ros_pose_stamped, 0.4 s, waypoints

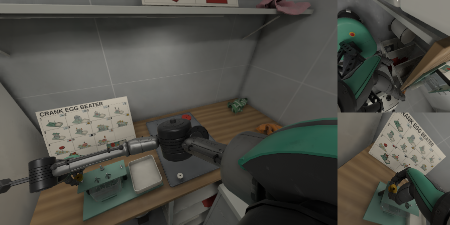R 488 90 1000, 0 0 -100, 97 -24 0, 20, tips 14 29 124, 24 62 125, 6 66 125, -10 43 56, -22 42 51. L 275 231 834, 37 -91 18, -12 15 98, 96, tips 15 12 123, 21 -106 124, 4 -106 125, -13 -107 122, -28 -104 102. Base. Head -34 36. Camera 74 -48 1502, 67 -45 -59, -56 -83 0
right_pose: {position: {x: 0.4875, y: 0.0903, z: 1.0002}, orientation: {x: 0.786, y: 0.618, z: -0.001, w: 0.001}}
right_gripper: {position: 0.0198}
right_thumb: {thumb_x: 0.0136, thumb_y: 0.0292, thumb_z: 0.1240}
right_index: {index_x: 0.0238, index_y: 0.0621, index_z: 0.1253}
right_middle: {middle_x: 0.0057, middle_y: 0.0660, middle_z: 0.1252}
right_ring: {ring_x: -0.0104, ring_y: 0.0430, ring_z: 0.0556}
right_little: {little_x: -0.0219, little_y: 0.0417, little_z: 0.0507}
left_pose: {position: {x: 0.2752, y: 0.2313, z: 0.8343}, orientation: {x: 0.630, y: 0.106, z: 0.167, w: 0.751}}
left_gripper: {position: 0.0960}
left_thumb: {thumb_x: 0.0151, thumb_y: 0.0120, thumb_z: 0.1231}
left_index: {index_x: 0.0211, index_y: -0.1057, index_z: 0.1242}
left_middle: {middle_x: 0.0040, middle_y: -0.1062, middle_z: 0.1253}
left_ring: {ring_x: -0.0125, ring_y: -0.1069, ring_z: 0.1215}
left_little: {little_x: -0.0281, little_y: -0.1044, little_z: 0.1022}
base: {forward: 0.0000, left: 0.0000, turn_left: 0.000}
head: {pan: -0.592, tilt: 0.630}

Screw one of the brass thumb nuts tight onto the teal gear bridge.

right_pose: {position: {x: 0.4885, y: 0.0880, z: 0.9924}, orientation: {x: 0.786, y: 0.618, z: -0.001, w: 0.001}}
right_gripper: {position: 0.0050}
right_thumb: {thumb_x: 0.0162, thumb_y: 0.0493, thumb_z: 0.1180}
right_index: {index_x: 0.0221, index_y: 0.0523, index_z: 0.1223}
right_middle: {middle_x: 0.0055, middle_y: 0.0558, middle_z: 0.1213}
right_ring: {ring_x: -0.0106, ring_y: 0.0434, ring_z: 0.0553}
right_little: {little_x: -0.0215, little_y: 0.0416, little_z: 0.0507}
left_pose: {position: {x: 0.2752, y: 0.2308, z: 0.8344}, orientation: {x: 0.630, y: 0.106, z: 0.167, w: 0.751}}
base: {forward: 0.0000, left: 0.0000, turn_left: -0.001}
